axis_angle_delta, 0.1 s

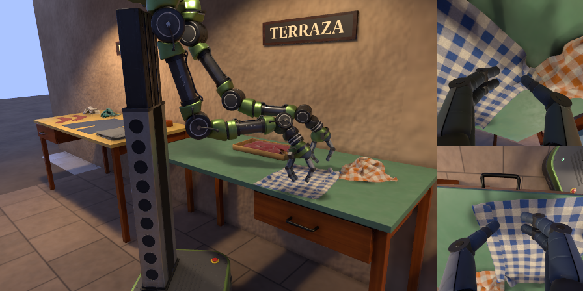R 571 -155 868, 5 -4 -100, -87 49 -6, 35, tips 0 -27 145, 12 25 146, -12 25 147. L 699 89 872, 9 -7 -99, 99 7 9, 35, tips 0 26 145, 12 -25 147, -12 -26 146. Base. Camera 410 -1423 1355, -13 96 -26, 99 12 -4

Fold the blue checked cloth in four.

right position: -2.8 2.0 0.3; rotation: 0.48 0.74 0.48 2.1; thumb: 0.0 -0.1 0.0; index: 0.0 0.0 0.0
left position: -2.4 2.7 0.2; rotation: 0.59 0.72 -0.36 4.2; gripper: 3.5; thumb: 0.0 0.1 0.0; index: 0.0 -0.1 0.0; middle: 0.0 0.0 0.0
base: 0.0 0.0 0.0
